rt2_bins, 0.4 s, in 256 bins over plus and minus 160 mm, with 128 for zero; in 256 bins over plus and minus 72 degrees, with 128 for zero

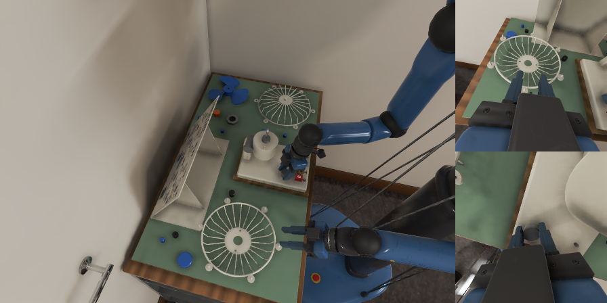R 375 -51 884, 18 10 -98, 50 -87 0, 33. L 345 220 952, 87 1 -50, 2 -100 0, 34. Base. Camera 449 524 1806, 15 -55 -82, -97 -26 0

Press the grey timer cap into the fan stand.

0 128 128 121 128 128 128 255 128 128 128 128 128 128 162 128 128 128
